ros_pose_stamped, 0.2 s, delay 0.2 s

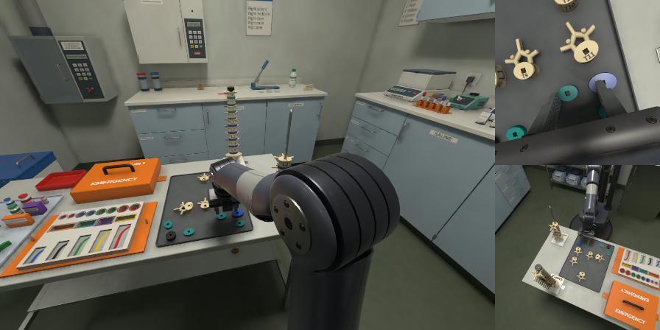R 522 102 47, 35 0 -94, -1 -100 0, 54. Base. Head -12 32. Camera 28 134 540, 83 -18 -53, -21 -98 0
pose: {position: {x: 0.5216, y: 0.1024, z: 0.0474}, orientation: {x: 0.984, y: -0.005, z: 0.176, w: 0.000}}
gripper: {position: 0.0543}
base: {forward: 0.0000, left: 0.0000, turn_left: 0.000}
head: {pan: -0.217, tilt: 0.559}

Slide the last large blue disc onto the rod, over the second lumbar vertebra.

pose: {position: {x: 0.5204, y: 0.0703, z: 0.0481}, orientation: {x: 0.953, y: -0.008, z: 0.304, w: 0.004}}
